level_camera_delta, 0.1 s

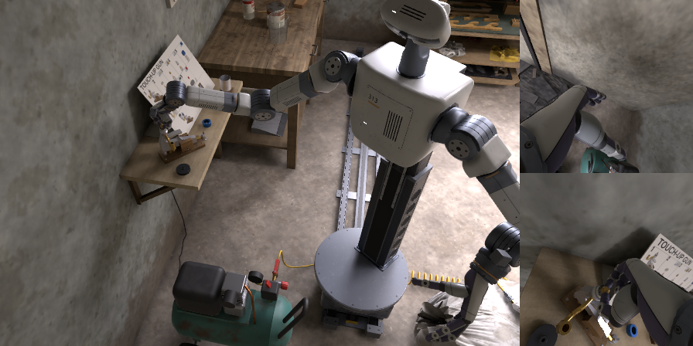R -417 1058 1216, 0 100 -1, -81 1 59, 2, tips 19 34 106, 18 59 108, 7 43 66, -10 40 59, -21 40 53. L 328 863 373, -88 47 10, -15 -46 87, 96, tips 15 12 123, 21 -106 124, 4 -106 125, -13 -107 122, -28 -104 102. Base. Camera 1215, -3 74 67, 100 3 0

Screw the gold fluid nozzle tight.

R501500500501560500498t500503498i501495497m500500498r500500499l500501499 L500500500 B500500500
